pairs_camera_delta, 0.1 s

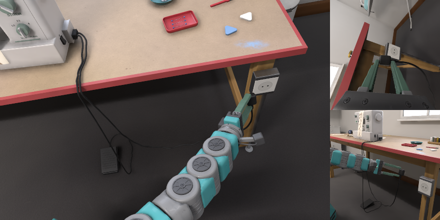R 256 -21 853, 51 -60 62, 24 79 56, 35. Camera 1379, -12 -55 -82

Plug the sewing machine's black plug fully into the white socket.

position x=+17 y=+4 z=+16 rotation rx=+3.3 ry=-0.5 rz=+1.0 grip=-35
